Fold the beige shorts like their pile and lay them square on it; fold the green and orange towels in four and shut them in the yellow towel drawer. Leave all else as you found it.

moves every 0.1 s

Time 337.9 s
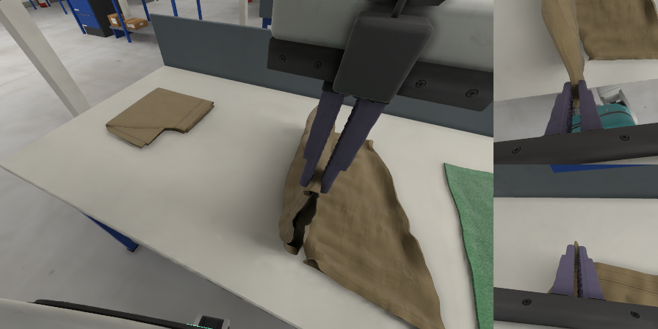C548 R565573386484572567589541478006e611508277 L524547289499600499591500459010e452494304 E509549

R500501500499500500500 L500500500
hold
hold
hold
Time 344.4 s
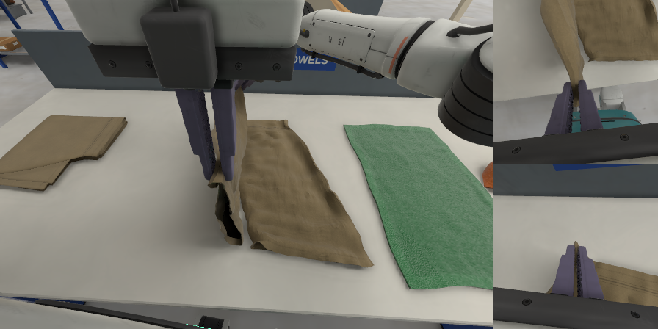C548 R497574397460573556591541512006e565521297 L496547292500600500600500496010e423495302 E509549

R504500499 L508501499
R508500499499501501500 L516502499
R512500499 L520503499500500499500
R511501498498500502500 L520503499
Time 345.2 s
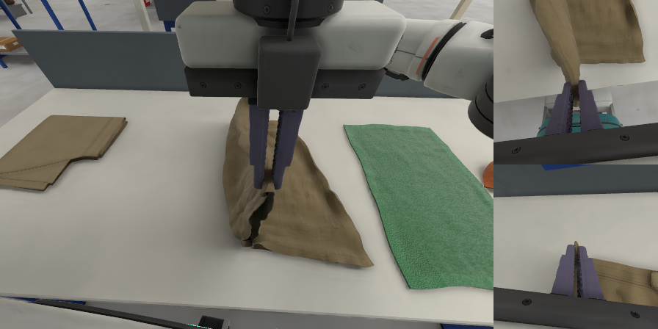C548 R505575396458573554589544509006e573522297 L512550291501600500600499496010e437494304 E509549

R514504499498501502500 L525508498500500498500
R515504499498501502500 L526509499
R516505499498501502500 L527511498
R516506499497501502500 L529513498500501499500
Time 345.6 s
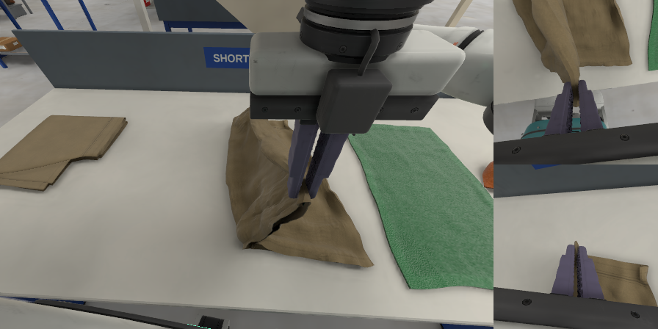C548 R512577396457573553588547507006e578523296 L523555291503600500600497496010e447495305 E509549

R517508499497501502500 L530515498500501498500
R517509499498501502500 L530518498
R518511499498501502500 L530520498501500498500
R518512499497501503500 L530522498501500498500
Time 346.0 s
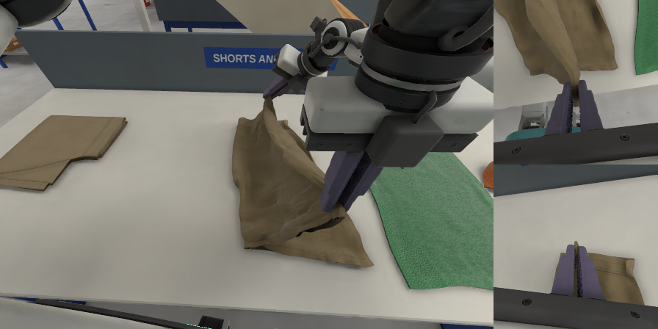C548 R520581396455574550586550503006e584526295 L537563290505600500600495495010e458498305 E509549

R518513500497501503500 L528524497500500497500
R516514500497501503500 L526525498
R515515500497501502500 L524526498500500498500
R514514499497501502500 L522526498500500498500
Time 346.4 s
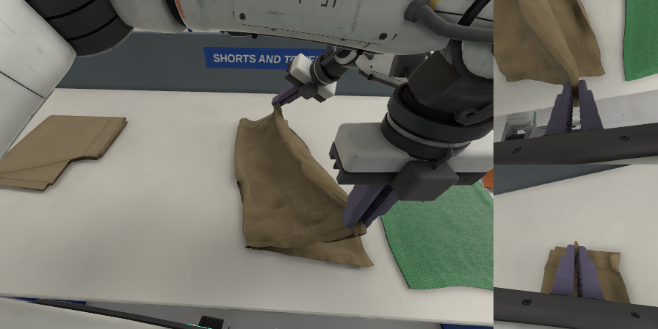C548 R527587396453574548584554500006e587531294 L548574289507600500600493496010e468503305 E509549

R512515499497501502500 L519527499
R511516499498501503500 L517527499500500498500
R510516499498501503500 L515527499
R509515500498500502500 L514526499500500498500
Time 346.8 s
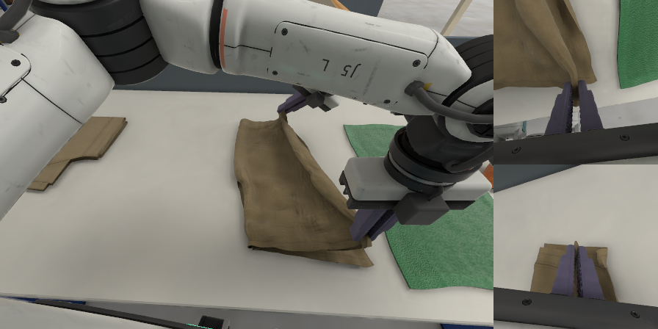C548 R531594395451574546582557497006e589536294 L555586289509600499600491496010e475510305 E509549

R508514501498500501500 L511525499
R507514502498501501500 L509524499
R507512503 L508522499
R506512503 L506521499
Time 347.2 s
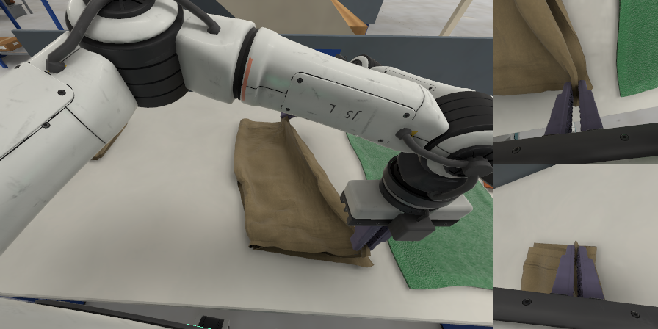C548 R535600396450574544581558495006e587540294 L559596288510600499599490496010e480515304 E509549

R506511503 L505519500
R505510504 L504519500
R505510504 L504518500e504515501
R504510504 L503517500e503519502
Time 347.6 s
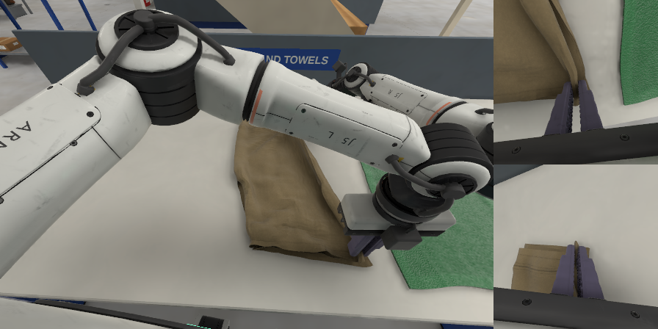C548 R537604398450574544581558495006e585543295 L561605288510600499599490496010e482521304 E509549

R503507503 L502510500e500513502
Le499505501
hold
hold
hold
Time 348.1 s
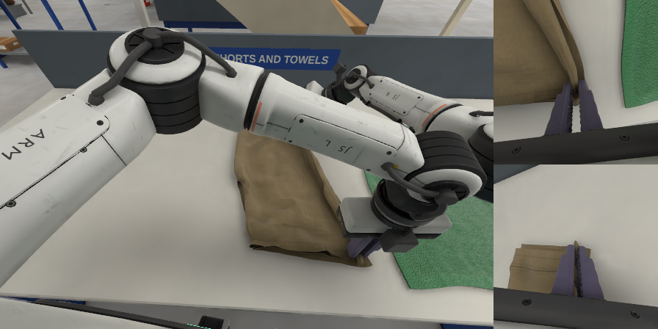C548 R537605398450574544581558495006e583544295 L561606288510600500599490496010e482524305 E509549

hold
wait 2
R502501500500500500512 L502501500500500498510
R505501500500500500518 L505501499500500496516
R510502500 L511500499500500494500
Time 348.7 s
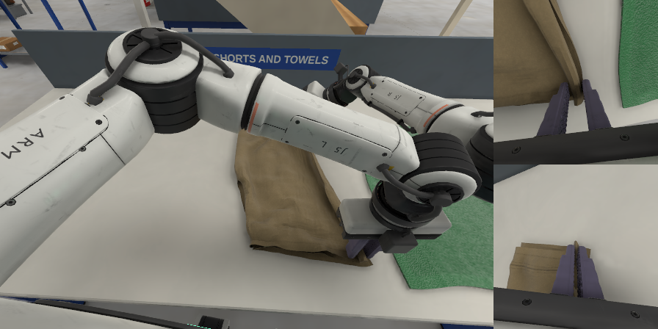C548 R539605398450574544581558495006e584544295 L563606288514599500599486496027e482524305 E509549

R515502500500500500519 L517499499499500492500
R519501499 L520498500499500491500
R522502498499500500505 L519496500499500491503
R518490499 L511486501500500494500
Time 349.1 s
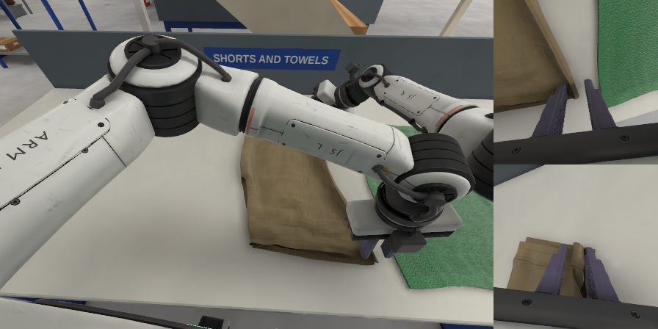C548 R546604398449574544581558495029e587544294 L570605288526597499596474496030e481526306 E509549

R512478499499500499505 L502476502500500498504
R507472497499499497500 L493474504500500502500
R506477494497498495504 L487479506500500505504
R508481491495499494500 L479482510500500507500
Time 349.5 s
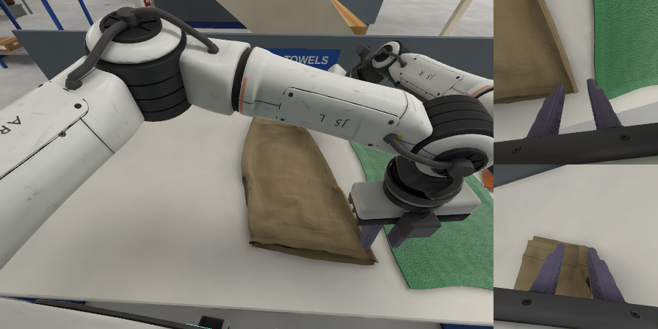C548 R550594396453578541584554494038e589538294 L566595290522597499597478496038e479521306 E509549

R508483489495499494505 L472482513500500507505
R509483486495498493500 L464483516501500508500
R510485483494498493505 L458484520501500509505
R510487481494498493500 L454487522500500509500
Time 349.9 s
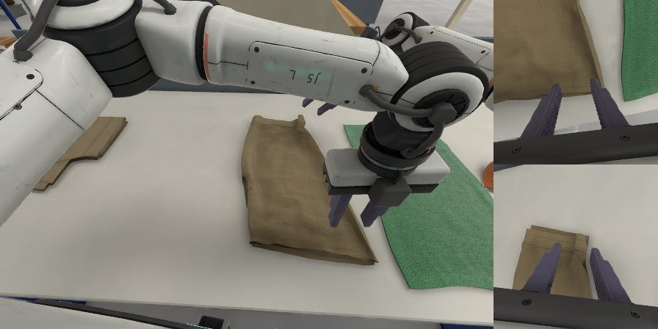C548 R554587390460585534589544492048e592530293 L550587298511599500599489496047e470515308 E509549

R510491479494498493503 L453490523500500509503
R510495478494498493500 L456494524500500508500
R509498477494498492500 L460497524500500506500
R507500476494498492500 L464499524500500504500
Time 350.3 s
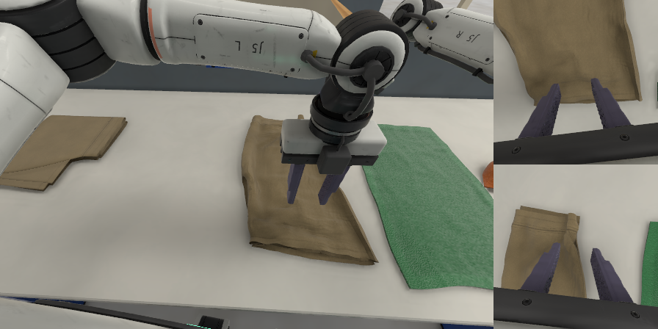C548 R558585380470592525594533492051e596524290 L531585308501600500600499496050e457513311 E509549

R505501474493497492500 L466500523
R503502472493498492500e506486494 L468502523
R501502471494498492500 L470503523
R499502470494498493500 L472503523
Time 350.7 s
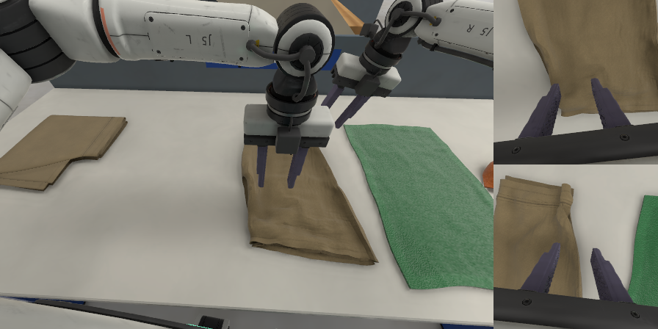C548 R560585368481597516598521492051e600519287 L518586318500600500600500496050e444514313 E509549

R498503470494498493500 L474503522
R498503471494498494500 L475505521
R496503472494498494500 L477506520
R496503473495499494500 L479506519
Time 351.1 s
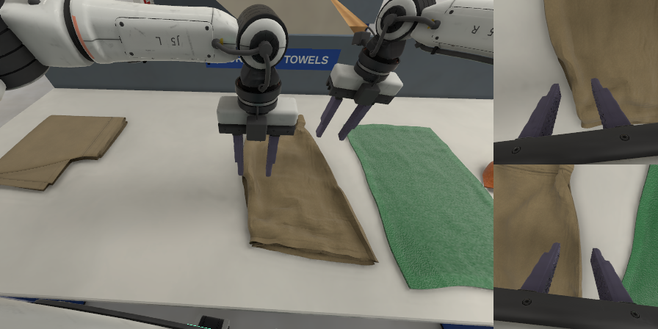C548 R558587355490599508599511494051e602515285 L507588327500600500600500496050e434516312 E509549

R496504474496499495500 L480506518
R496504475496499496500 L482507517
R496504476496498496500 L483507517
R496505477496498495500 L484508516
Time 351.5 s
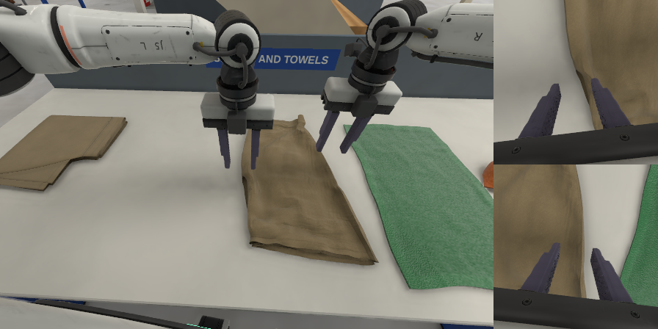C548 R557589345497600503600503495051e604513283 L499591334500600500600500496050e428518312 E509549

R496505479496499496500 L485508515
R497503487 L491505509
R499501495499500499500 L497501503
hold
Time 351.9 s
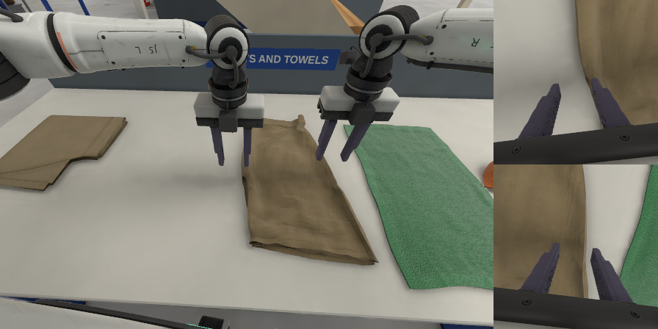C548 R556590340500600500600500496051e604512283 L496592337500600500600500496050e425520312 E509549

hold
hold
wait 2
L501499500
hold
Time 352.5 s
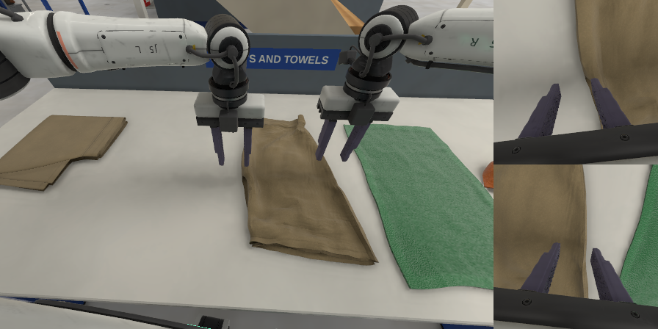C548 R556590340500600500600500496051e604512283 L496592337500600500600500496050e425520312 E509549

hold
hold
R501506497500500502500 L507505502500500498500
R501514493500500505504 L514510504500500495500
R502521491500500507500 L517516505500500493500
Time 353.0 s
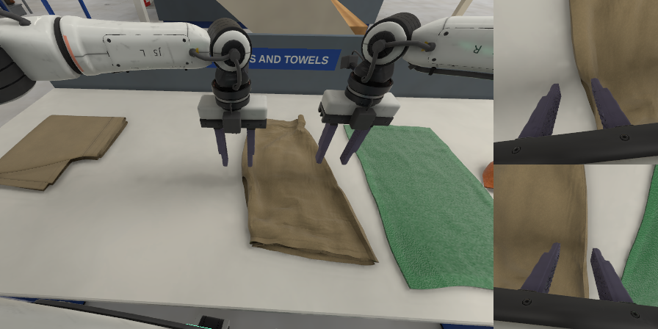C548 R556593338497600500600503496051e607514282 L499594338503600500600497496050e426521312 E509549

R501523491500500507506e516510491 L515519506500500493500
R500525494500500506500 L510522504500500494500
R500526498500500504500 L505523502500500495500
R500524500 L502522501
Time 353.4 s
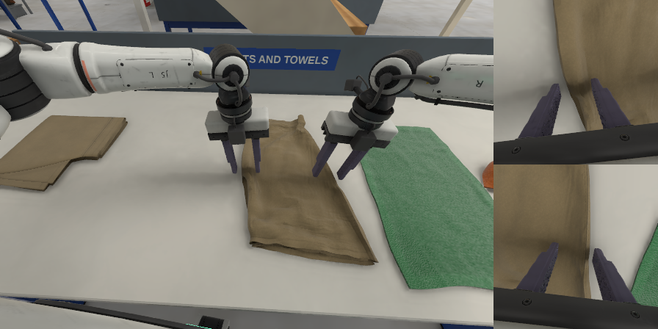C548 R556604336488599500599512496057e611519280 L503603340512599500599488496050e426528313 E509549

R500518500 L501518500
R500510500 L500511500
hold
hold
